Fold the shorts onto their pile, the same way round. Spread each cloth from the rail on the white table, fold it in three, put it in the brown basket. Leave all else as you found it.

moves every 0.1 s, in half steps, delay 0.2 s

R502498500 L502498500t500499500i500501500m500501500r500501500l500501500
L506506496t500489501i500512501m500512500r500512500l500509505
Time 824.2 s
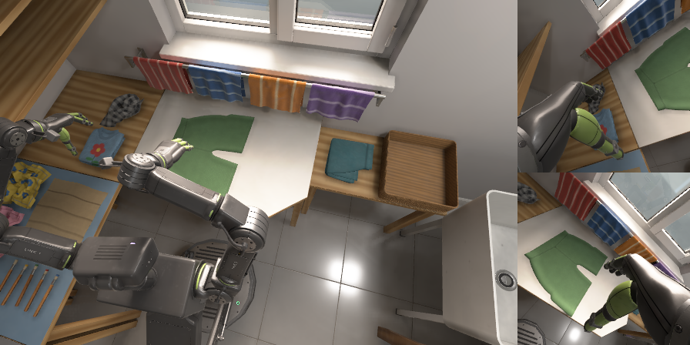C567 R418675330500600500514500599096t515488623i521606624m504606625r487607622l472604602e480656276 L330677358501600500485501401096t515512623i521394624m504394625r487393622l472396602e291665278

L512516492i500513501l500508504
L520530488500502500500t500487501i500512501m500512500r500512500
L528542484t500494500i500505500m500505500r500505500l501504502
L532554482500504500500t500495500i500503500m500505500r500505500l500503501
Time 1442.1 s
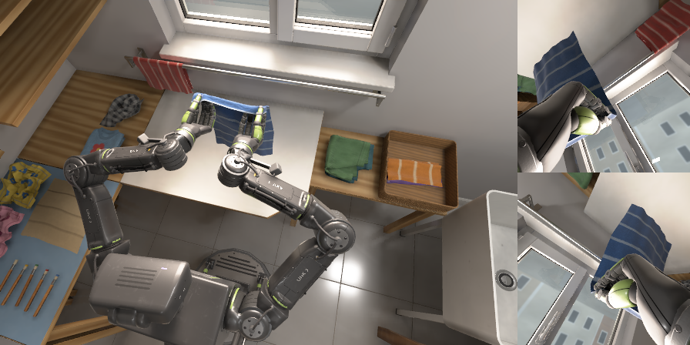C567 R487654360523474594506597525000t515540625i523550625m504549626r488547622l472549609e531663276 L438653374522474594494403475000t514458625i521450626m504450626r488453622l472450609e359660319

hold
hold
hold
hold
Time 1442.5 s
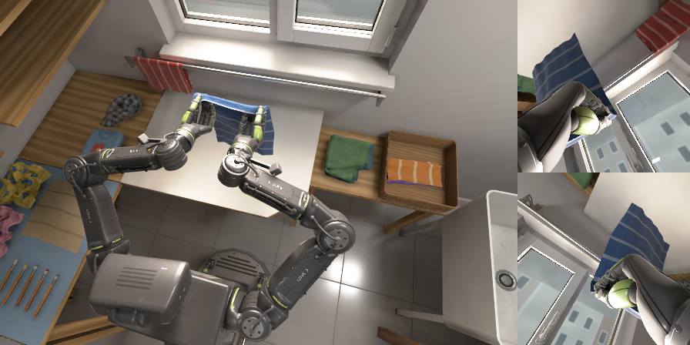C567 R487654360523474594506597525000t515540625i523550625m504549626r488547622l472549609e531663276 L438653374522474594494403475000t514458625i521450626m504450626r488453622l472450609e359660319

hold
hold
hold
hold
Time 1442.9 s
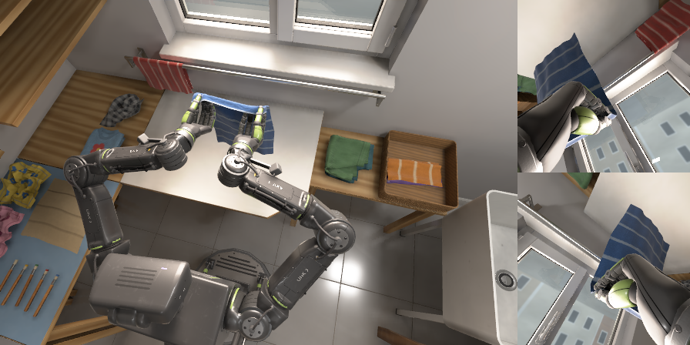C567 R487654360523474594506597525000t515540625i523550625m504549626r488547622l472549609e531663276 L438653374522474594494403475000t514458625i521450626m504450626r488453622l472450609e359660319

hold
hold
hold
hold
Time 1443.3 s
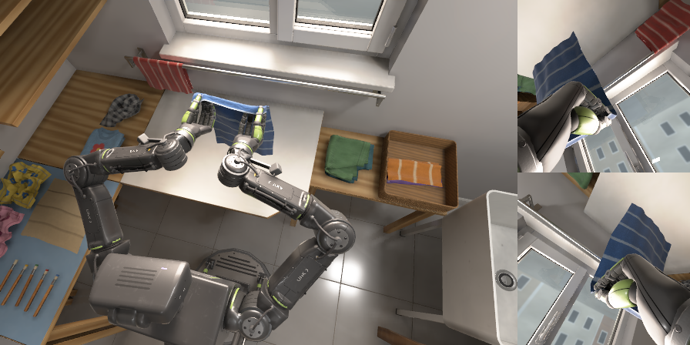C567 R487654360523474594506597525000t515540625i523550625m504549626r488547622l472549609e531663276 L438653374522474594494403475000t514458625i521450626m504450626r488453622l472450609e359660319

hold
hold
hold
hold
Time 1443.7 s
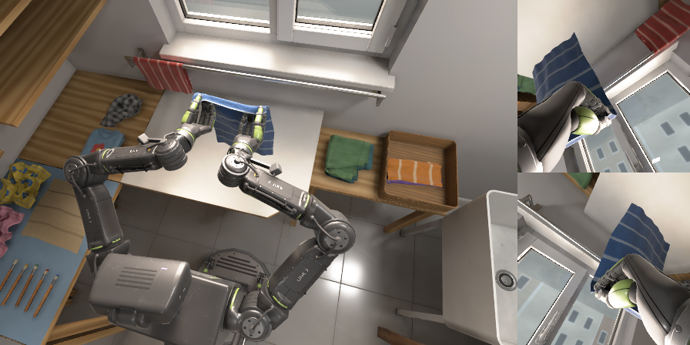C567 R487654360523474594506597525000t515540625i523550625m504549626r488547622l472549609e531663276 L438653374522474594494403475000t514458625i521450626m504450626r488453622l472450609e359660319

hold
R501498508 L501498508
R504498520 L504498522
R505500536498500500500 L505500536498500500500
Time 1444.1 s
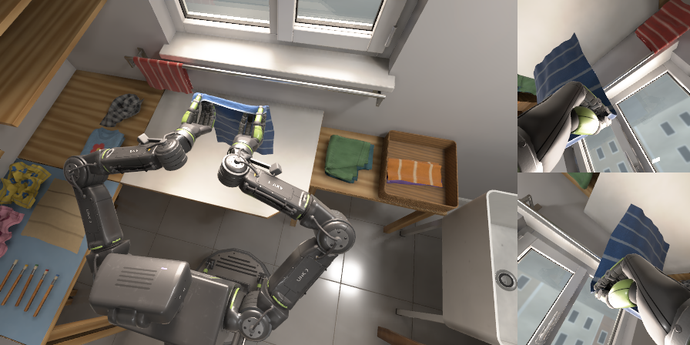C567 R487654361523474594506597525000t515540625i523550625m504549626r488547622l472549609e531663276 L438653375522474594494403475000t514458625i521450626m504450626r488453622l472450609e359661319

R506502546 L508502545496500502500
R509504551496500500500 L509506551
R509508553496500500500 L509508553498500500500
R509510551498500500500 L509510553496502500500
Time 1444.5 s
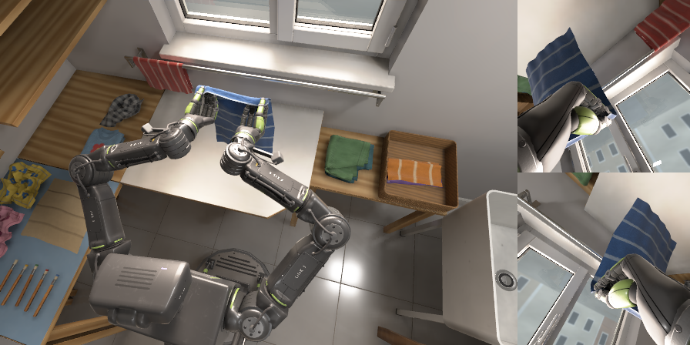C567 R488655369523476594506597524000t515540625i523550625m504549626r488547622l472549609e529664279 L440653384522476594494403477000t514458625i521450626m504450626r488453622l472450609e361662321

R509512549498500500500 L509512551
R511512547496500500500 L511514547498500502500
R511514547 L510516545496500502500
R510516543498500500500 L510516543
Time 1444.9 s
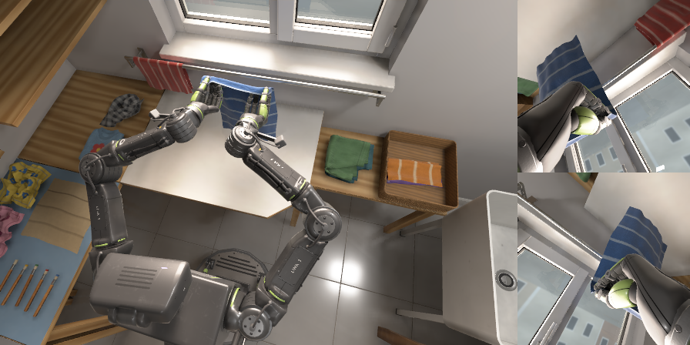C567 R491658383523479595505598520000t515540625i523550625m504549626r488547622l472549609e524667284 L443657397523479595495402479000t514458625i521450626m504450626r488453622l472450609e367665323

R508518541496500500500 L508518543496500500500
R508522541496500500500 L508524543496500500500
R510530543494500503500 L508528543496500500500
R510536545494500503500 L510536543494500503500
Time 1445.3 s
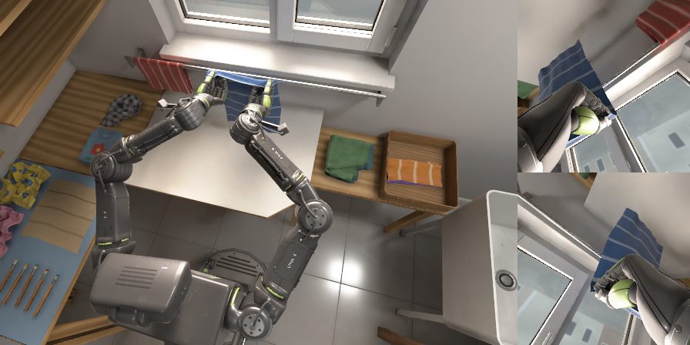C567 R493663393524482595505598518000t515540625i523550625m504549626r488547622l472549609e519670289 L445662408523482596496402482000t514458625i521450626m504450626r488453622l472450609e373669325

R512540541494500501500 L510540541494500503500
R509546533494500501500 L509544533494500501500
R506548526494500503500 L506546526494500501500
R503546512494500501500 L503546512492500503500
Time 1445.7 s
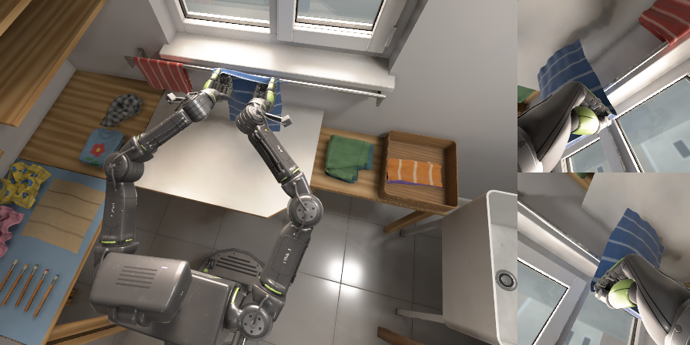C567 R495673403524487596503599513000t515540625i523550625m504549626r488547622l472549609e514674293 L447671418523487596497401487000t514458625i521450626m504450626r488453622l472450609e380673326

R500544500492498501500 L500544498492502503500e503516506
R497546488490500503500e508512499 L497548486490500501500e490512503
R494548478490500503500 L494548478490500501500
R493550473490500503500 L493548473490500503500
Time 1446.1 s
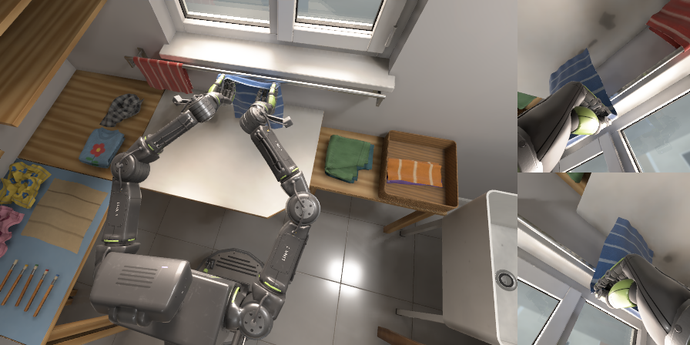C567 R496684404524493597502600507000t515540625i523550625m504549626r488547622l472549609e515678294 L448683419523493597498400493000t514458625i521450626m504450626r488453622l472450609e380677327

R493550469488500503500 L491550469488500503500
R493548467488500503500 L491548467488500503500
R491546467490500503500 L491544467490500503500
R493542467490500503500 L491544465490500503500
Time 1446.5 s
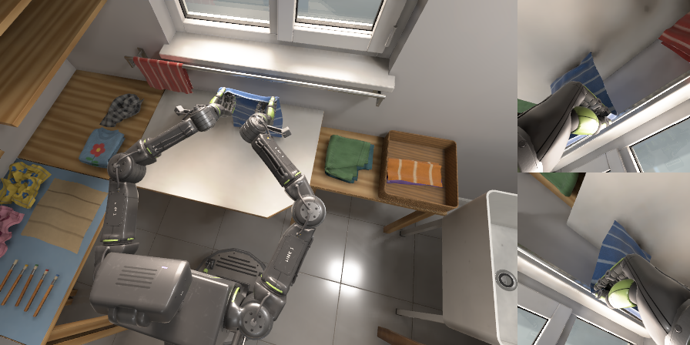C567 R494695398524502597500600498000t515540625i523550625m504549626r488547622l472549609e520682292 L446694412524501597500400501000t514458625i521450626m504450626r488453622l472450609e375680329

R493540467490500503500 L491542465488500501500
R491540465488500503500 L491538465488500501500
R488538463488500501500 L490538463490500503500
R490536459490500501500 L490538459490500503500
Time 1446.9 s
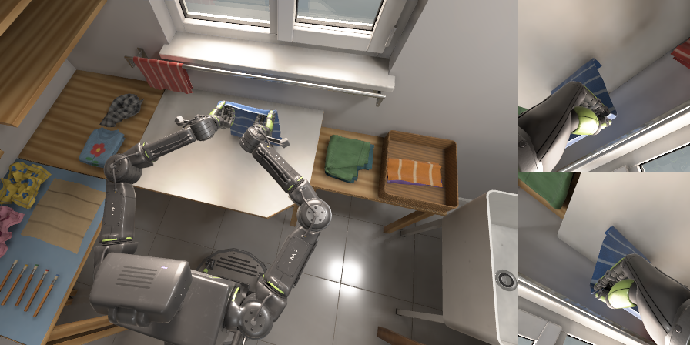C567 R492705391523510597498600491000t515540625i523550625m504549626r488547622l472549609e524685291 L444704405524510597502400509000t514459625i521450626m504450626r488453622l472450609e370683329

R492536459490500503500 L490534459490500503500
R490536459490500503500 L490534457490500503500
R490534457490500503500e511504493 L488536455488500503500
R488534455488500503500 L488536455488500503500
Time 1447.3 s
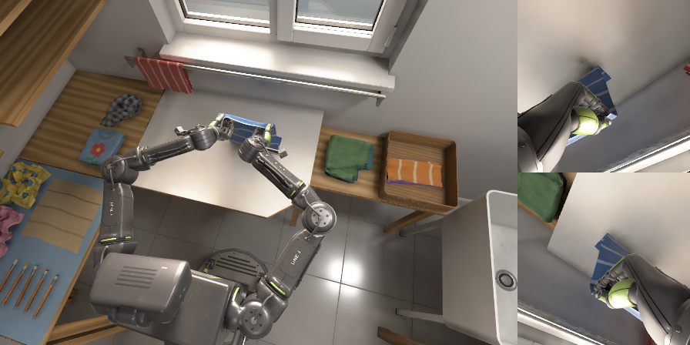C567 R491713383523516596496599484000t515540625i523550625m504549626r488547622l472549609e527687289 L442712397524516596504401516000t514459625i521450625m504450626r488453622l472450609e367685329

R490532455488500503500 L490532455490498501500e488506499
R488536455490500503500 L490532455490498501500e490504499
R488534455490500503500 L490532455490500503500
R490532455490500503500 L488534455488500503500
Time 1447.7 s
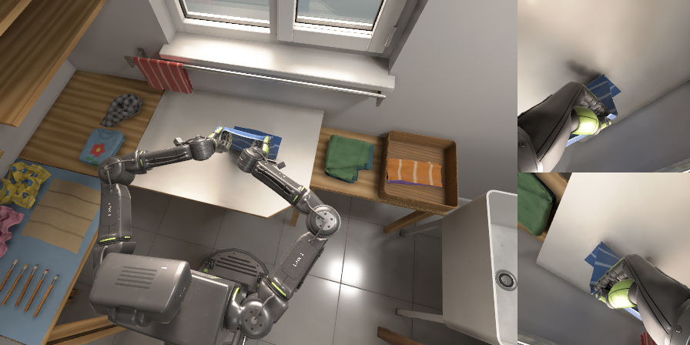C567 R488723372523525594494597476000t515540625i523549625m504549626r488547622l472549609e531689287 L440721386523525594506403524000t514459625i521450625m504450626r488453622l472450609e362687329

R490532455490500503500 L488534455488500503500
R490534457488502501500 L490534457490500503500
R488536457488502503500 L490534457488500503500
R488534457488500503500 L488534455486500503500
